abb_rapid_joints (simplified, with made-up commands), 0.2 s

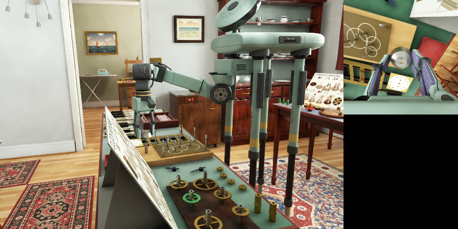R joints 27 108 -85 101 -71 91 -31, 670 219 125, 0 0 -100, 96 29 0, 54. Torso joints 618. Base. Camera 805 1211 415, -24 -95 -22, -97 25 -2
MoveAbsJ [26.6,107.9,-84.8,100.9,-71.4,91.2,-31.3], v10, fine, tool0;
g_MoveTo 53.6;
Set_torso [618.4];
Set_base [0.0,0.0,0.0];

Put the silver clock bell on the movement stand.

MoveAbsJ [26.8,107.3,-85.5,101.9,-72.1,90.5,-30.8], v20, fine, tool0;
g_MoveTo 44.1;
Set_base [-0.1,0.0,0.0];
